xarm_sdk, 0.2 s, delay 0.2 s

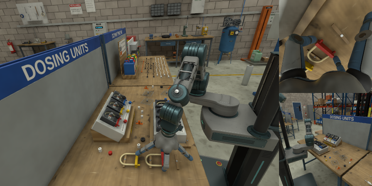R 364 354 27, 9 2 -100, -20 98 0, 81, tips 0 -49 158, 124 0 139, 0 51 158, -124 0 139. Base. Camera 318 803 612, 27 -84 -46, -96 -28 -5
arm.set_servo_cartesian([364.2, 354.0, 27.4, -179.9, 5.0, -168.2])
arm.set_gripper_position(431)
arm.move_thumb(0.0, -49.2, 157.8)
arm.move_index(123.6, 0.0, 138.5)
arm.move_middle(0.0, 51.1, 157.9)
arm.move_ring(-123.6, 0.0, 138.6)
base.move(0.0, 0.0, 0.0)

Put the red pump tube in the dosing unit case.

arm.set_servo_cartesian([364.2, 354.0, 27.6, -179.9, 5.1, -167.6])
arm.set_gripper_position(306)
arm.move_thumb(0.0, -41.8, 157.8)
arm.move_index(123.8, 0.0, 138.3)
arm.move_middle(0.0, 43.7, 157.9)
arm.move_ring(-123.7, 0.0, 138.3)
base.move(0.1, 0.0, 0.0)
